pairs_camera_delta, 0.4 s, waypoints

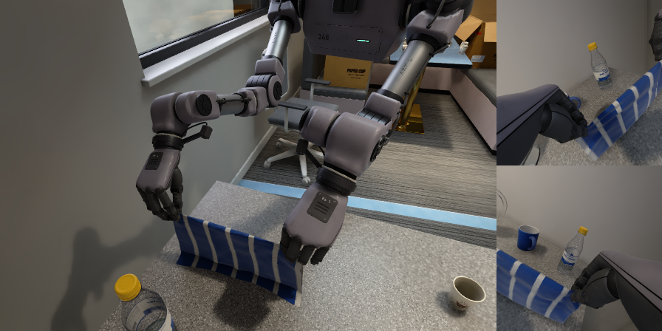R -156 103 564, 18 90 40, -36 44 -82, 0, tips 15 40 125, 21 53 126, 5 51 126, -11 47 122, -28 48 109. L 78 151 478, -12 76 63, 57 -47 67, 0, tips 15 -40 125, 21 -52 126, 5 -51 126, -11 -47 122, -28 -49 110. Base. Camera 561, -6 -80 -60

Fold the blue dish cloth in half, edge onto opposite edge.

R: position x=-5 y=+17 z=-4 rotation rx=+0.4 ry=+0.0 rz=+0.0 grip=+1 thumb thumb_x=+2 thumb_y=+22 thumb_z=-9 index index_x=-1 index_y=-14 index_z=-6 middle middle_x=+0 middle_y=-6 middle_z=-4 ring ring_x=+0 ring_y=+0 ring_z=+0 little little_x=+0 little_y=+0 little_z=+0 | L: position x=-5 y=+17 z=-4 rotation rx=+0.0 ry=+0.0 rz=+0.0 thumb thumb_x=+2 thumb_y=-22 thumb_z=-9 index index_x=-1 index_y=+12 index_z=-5 middle middle_x=+0 middle_y=+6 middle_z=-3 ring ring_x=-1 ring_y=+0 ring_z=+0 little little_x=+0 little_y=+0 little_z=+0 | base forward=+0 left=+0 turn_left=+0.0
